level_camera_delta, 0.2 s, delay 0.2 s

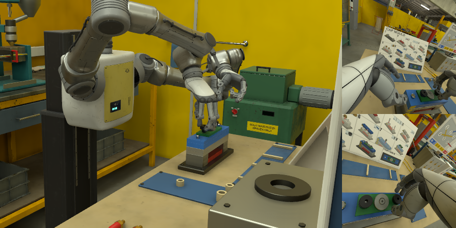R 117 352 1282, -2 100 0, 45 0 -89, 34, tips 14 25 134, 26 76 136, 7 76 135, -11 44 71. L 215 303 1466, -35 58 -74, -91 0 43, 30, tips 13 -18 134, 16 -83 135, 7 -47 80, -11 -43 71. Base. Camera 484, 1 24 97, 100 -3 0

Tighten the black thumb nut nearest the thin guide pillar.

R499501500502398499501t500501500i500500500m500500500r500500500 L500500499500500500501t500501500m500499500r500500500 B500500500
